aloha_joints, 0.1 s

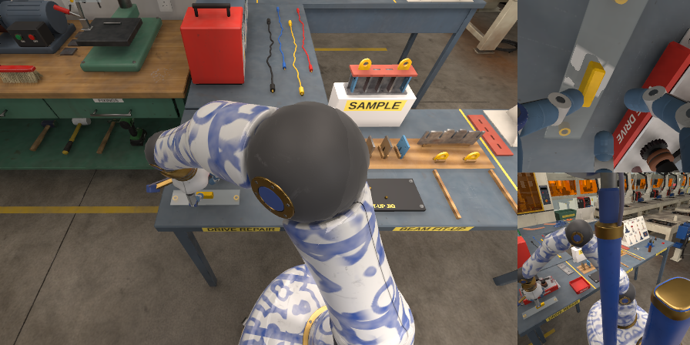R joints -59 24 0 107 -25 41 74, 367 382 936, 33 2 -94, 94 4 33, 40, tips 0 -28 146, 24 14 147, -24 14 146. Torso joints 506. Base. Camera 13 163 1521, 58 10 -81, 17 -99 0
[-1.034, 0.422, 0.001, 1.864, -0.436, 0.711, 1.299, 0.28, 0.000, -0.028, 0.146, 0.024, 0.014, 0.147, -0.024, 0.014, 0.146, 0.506, 0.000, 0.000, 0.000]

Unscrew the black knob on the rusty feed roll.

[-0.983, 0.446, 0.001, 1.663, -0.217, 0.984, 1.421, 0.28, 0.000, -0.028, 0.146, 0.024, 0.014, 0.147, -0.024, 0.014, 0.146, 0.506, 0.000, 0.000, 0.000]
